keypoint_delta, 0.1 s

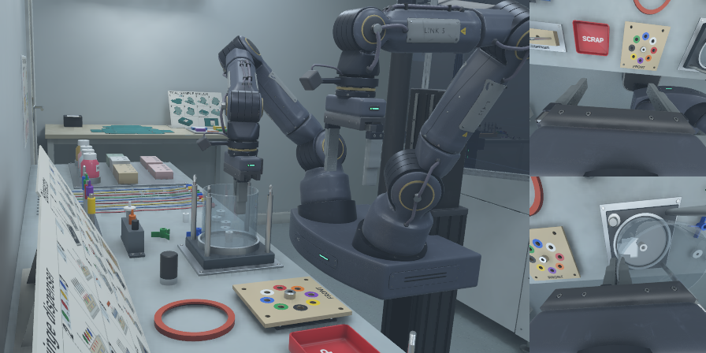R -40 296 1125, 0 100 0, -39 0 92, 3. L 147 150 847, 0 100 0, -39 0 92, 110. Base. Camera 432, 1 19 98, 100 -5 0

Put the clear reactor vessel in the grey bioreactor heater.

R500504499497500506501500498
